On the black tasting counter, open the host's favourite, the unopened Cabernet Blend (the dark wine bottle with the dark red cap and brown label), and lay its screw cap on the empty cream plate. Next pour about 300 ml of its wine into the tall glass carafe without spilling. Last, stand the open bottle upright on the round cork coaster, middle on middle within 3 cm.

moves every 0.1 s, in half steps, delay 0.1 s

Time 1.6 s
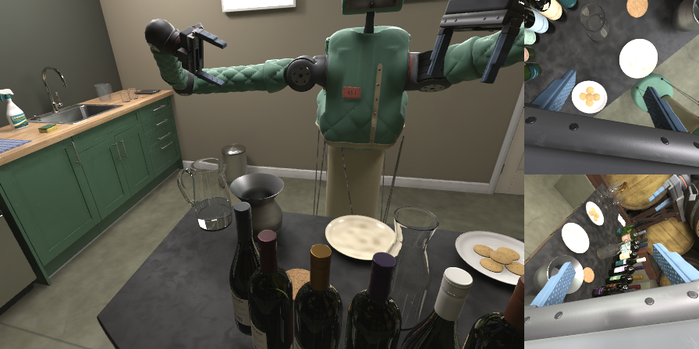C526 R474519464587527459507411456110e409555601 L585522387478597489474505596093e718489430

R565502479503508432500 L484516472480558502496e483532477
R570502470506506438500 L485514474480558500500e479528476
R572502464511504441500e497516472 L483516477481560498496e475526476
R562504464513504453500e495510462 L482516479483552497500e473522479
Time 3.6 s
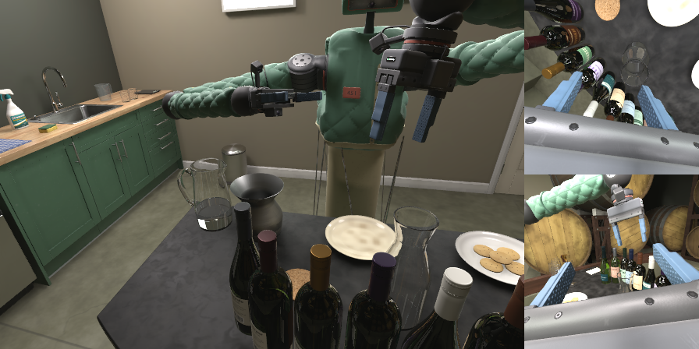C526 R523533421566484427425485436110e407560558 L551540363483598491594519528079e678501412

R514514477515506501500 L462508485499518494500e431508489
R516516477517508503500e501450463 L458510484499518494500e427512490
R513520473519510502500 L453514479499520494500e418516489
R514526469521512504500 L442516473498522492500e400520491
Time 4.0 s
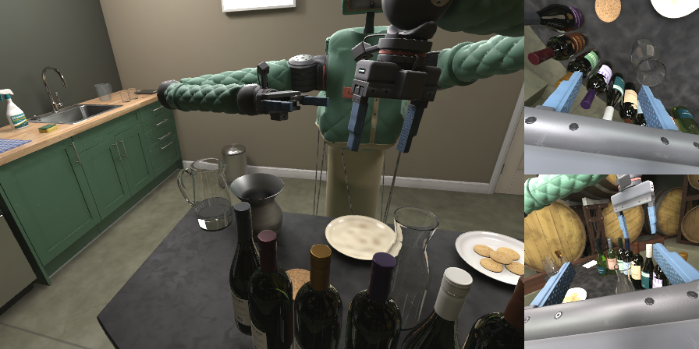C526 R525537415562493422421492439110e407549551 L541542359487599493598514514079e665502410

R514528465523512506500e507444452 L431518471500524492500e380522493
R512530465523514506500e509448449 L427518469500524492500e373524498
R508532468522514506500 L425516468500524492500e367526505
R505532473520514508500 L425516470500524492500e362528512
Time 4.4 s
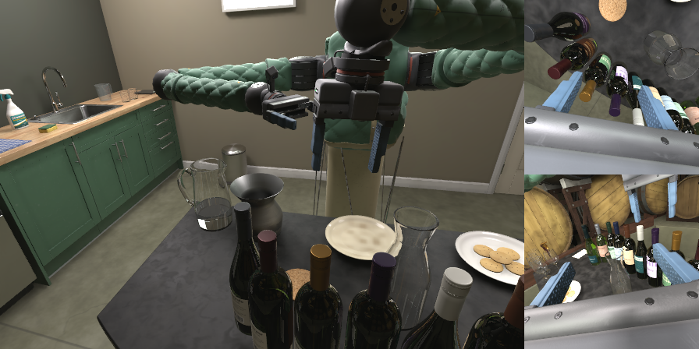C526 R527544407553509416416499446110e409537543 L524547351493600497600507495079e642505410

R504530477518514509500 L429516471501520494500e361530519
R504526479516514507500 L431514471501518494500e355534528
R500526480513512506500 L437514471501518496500e352536535
R499524482511510506500 L442512476499516496500
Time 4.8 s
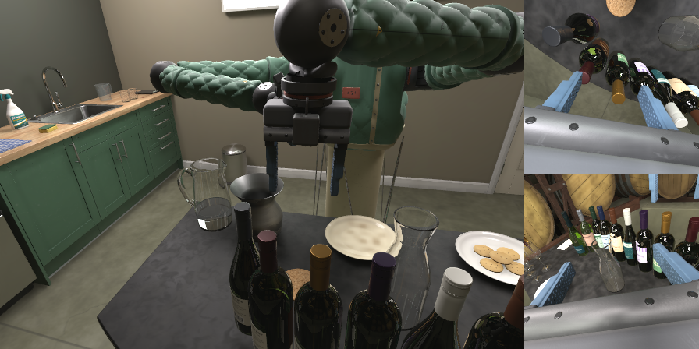C526 R526551401544522413411501455110e411530536 L508551344497600500598503480079e616509415

R500518488509508506500 L454508482499512496500
R503512493507506505500 L469504488500508498500
R503508495505506503500 L480502492500506500500
R503504495505504503500 L487502496500504498500
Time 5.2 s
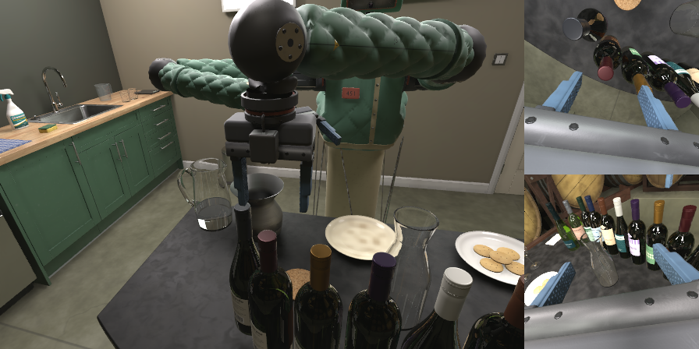C526 R525555399539528412408500460110e412528532 L499553340499600500596501473079e598513421

R504502497 L494502501
hold
hold
hold
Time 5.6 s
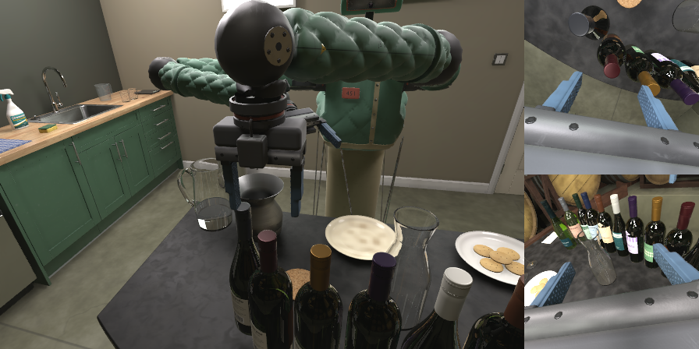C526 R525556398538530412408500460110e413527531 L497554339500600500596500472079e592514424

L510498508
hold
hold
R505494503
R507494505
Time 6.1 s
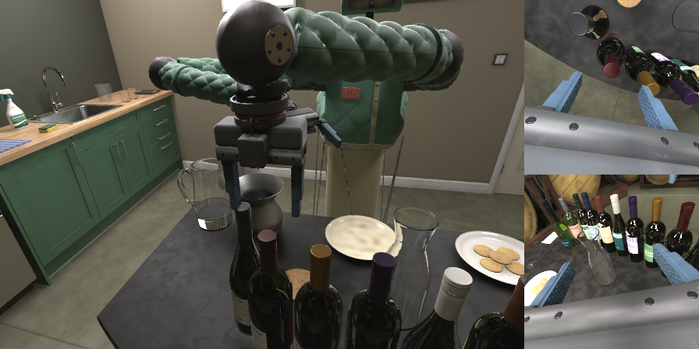C526 R525556398538530412408500460110e413527531 L497554339500600500596500472079e593514424

hold
hold
hold
L508504509500502500497
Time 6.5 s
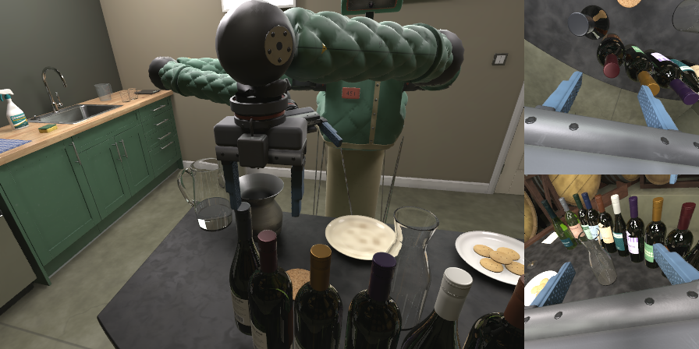C526 R526556399538530412408500460110e413527531 L497554339500600500596500473079e593514424

L508512509500502500487
L508524509
L507534507500500502479
L507542507
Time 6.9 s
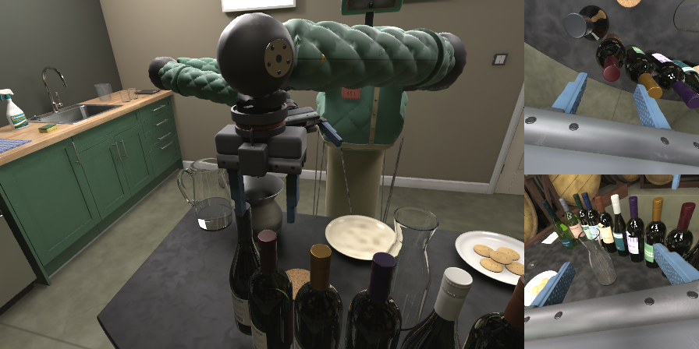C526 R526556399538530412408500460110e413527531 L497559339500600500596500472054e595516422

L507544507500500500492
L505536507498500500500
L503528507
L505518507e458524516
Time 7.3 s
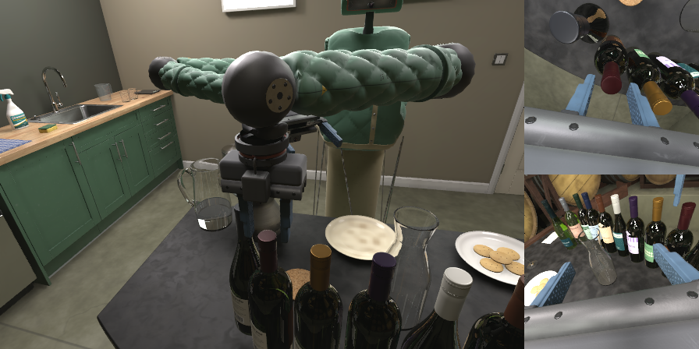C526 R526556398538530412408500460110e413527531 L497568340500600500596500472046e598521420

L505510505e453518521
hold
L505498505500500502497
L507498505500500500497
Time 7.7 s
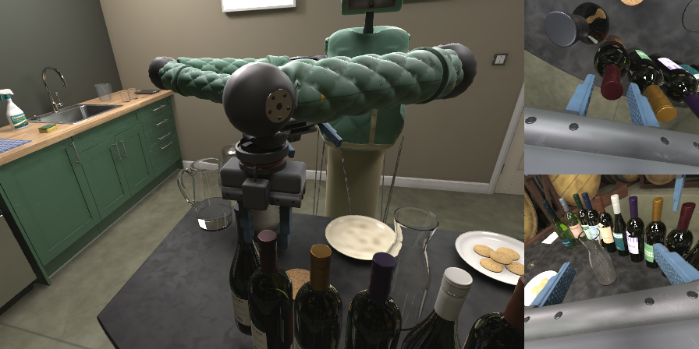C526 R526556399538530412408500460110e413527531 L497569340499600500596500472046e599520420

L507498505500500500500
L505498505500500500460
L507498505500500500460
L505498505500500500490
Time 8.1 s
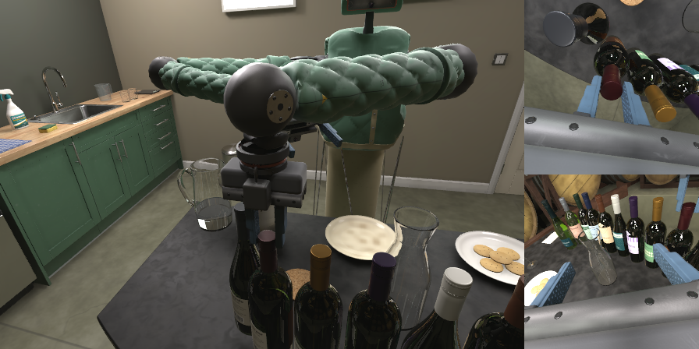C526 R526556399538530412408500460110e413527531 L497569340500600500596500472029e599520419

L505498505500500500490
L505498505500500500490
hold
hold
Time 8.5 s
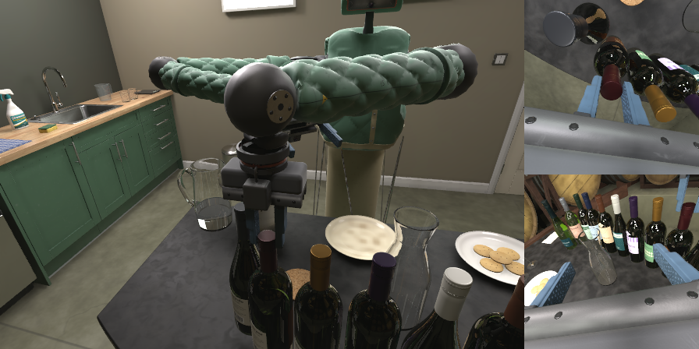C526 R526556399538530412408500460110e413527531 L497569340500600500596500472029e598521419

hold
hold
L505490505
L505482505
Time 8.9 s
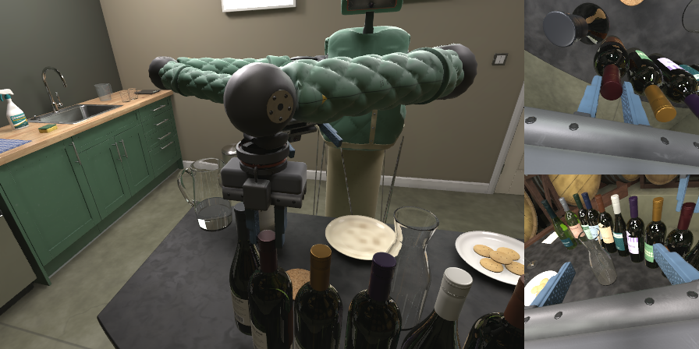C526 R526556399538530412408500460110e413527531 L497569340500600500596500472029e598521420

L507464505
L507444507
L510424508
L510408508
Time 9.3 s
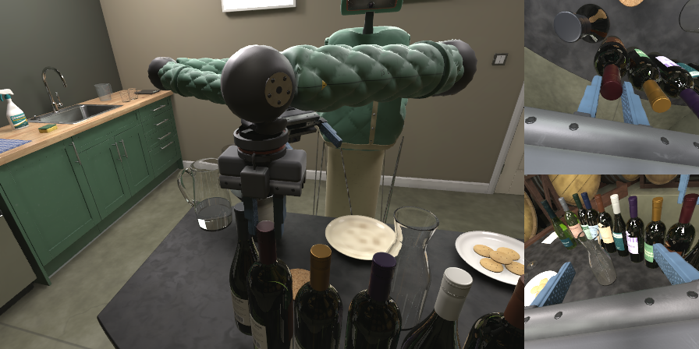C526 R526556398538530412408500460110e413527531 L497560340500600500596500472029e598516421

L510402510
L511404514
L522404518
L530412527e482468522
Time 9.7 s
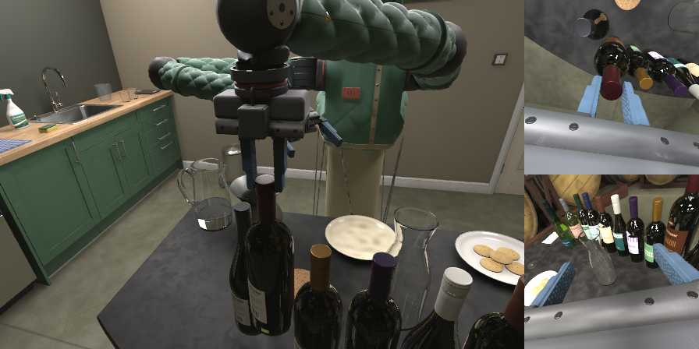C526 R526556399538530412408500460110e413527531 L498540341500600500596500472029e595508424

L541430535e520468500
L548450540e540478488
L552464547500502500500e552488484
L556470558e566490481
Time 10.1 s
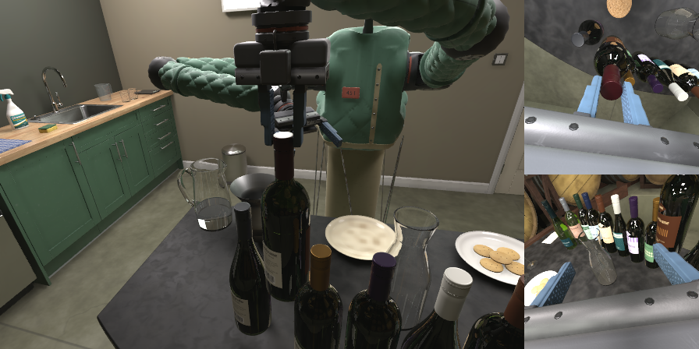C526 R526556398538530412408500460110e413527531 L508530349500600499596500471029e614498419

L560472568502502500500e572490482
L559468572e569492487
L559464574502502500500e566488491
L556464571502502500500e556490495
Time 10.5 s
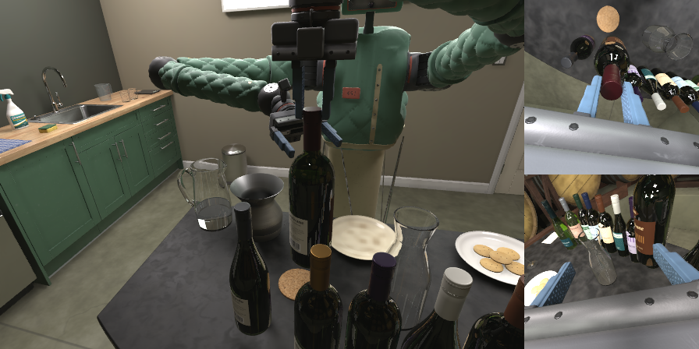C526 R526556399538530412408500460110e412527532 L520525364500600499595500470029e636493415

L553464565e548492497
L548466558500502500500e540494498
L540472549e531496500
L532476541e520498500
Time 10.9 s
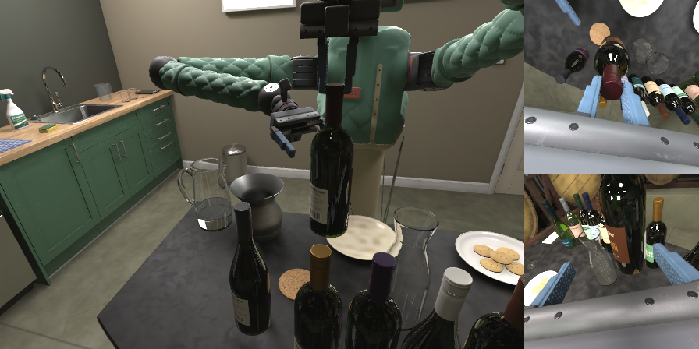C526 R526556399538530412408500460110e413527531 L530520376500600499595500468029e649490415

L525480532502502500500e510502500
L516482521e500504500
L511486514e494506499
Le487508498
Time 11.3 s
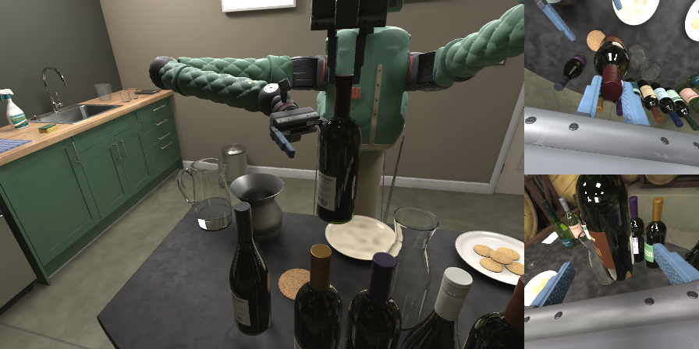C526 R526556399538530412408500460110e412527532 L533518381500600500595500468029e654489415

hold
hold
hold
hold
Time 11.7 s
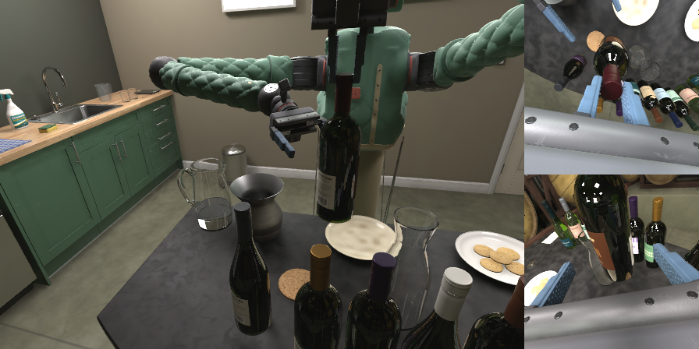C526 R526556398538530412408500460110e413527532 L533518381500600500595500468029e654489415

hold
L505488505
L507486505
L505488505
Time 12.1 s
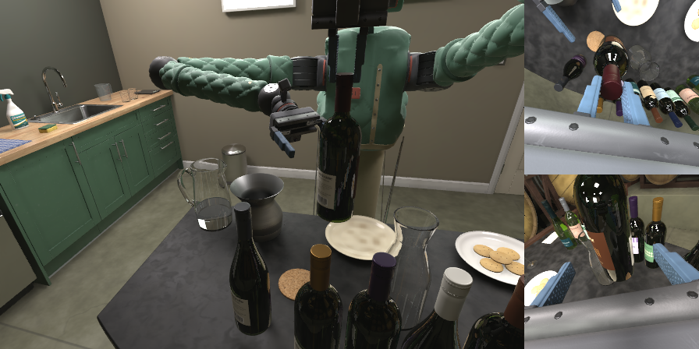C526 R526556399538530412408500460110e412527532 L534517381500600500595500468029e654489415

L505490503
hold
hold
hold
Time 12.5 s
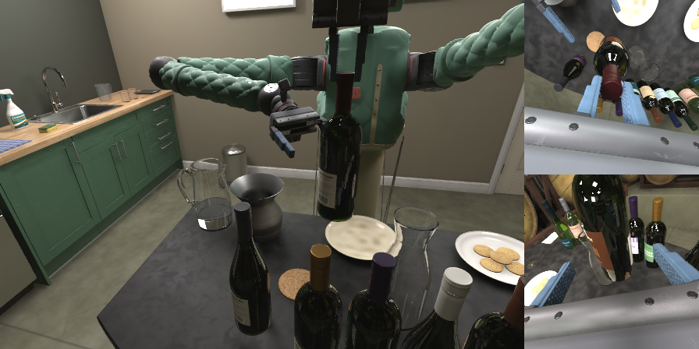C526 R526556399538530412408500460110e412527532 L534517381500600500595500468029e654489415

R509498492
R514500479500502500500
R525502459
R533502441500500500497
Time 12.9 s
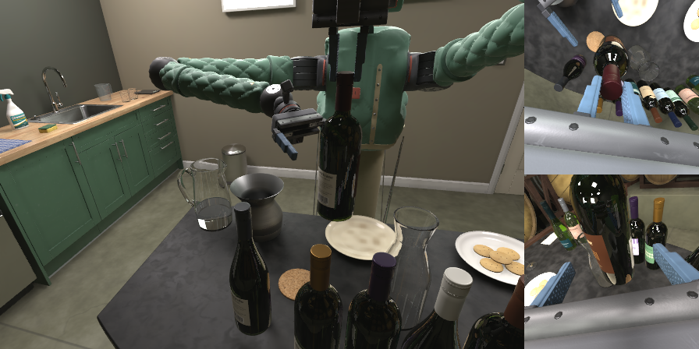C526 R528556393537530412408500461110e415527525 L534517382500600500595500468029e654489415

R536504434
R533502437500500500495
R527500448
R521498461 L503488506498500502500
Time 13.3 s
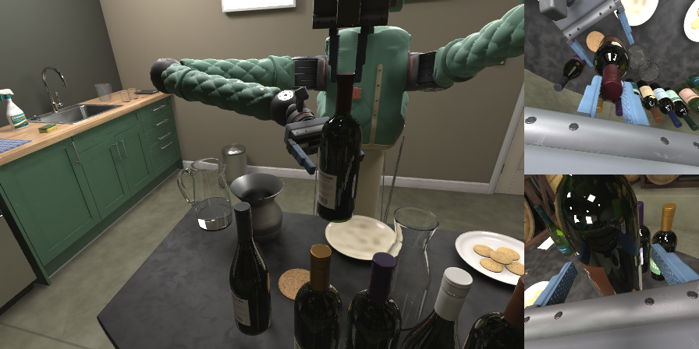C526 R535558379538530412408500460105e421527511 L534518381500600500595500468029e654489415

R514496477
R511496486
hold
hold
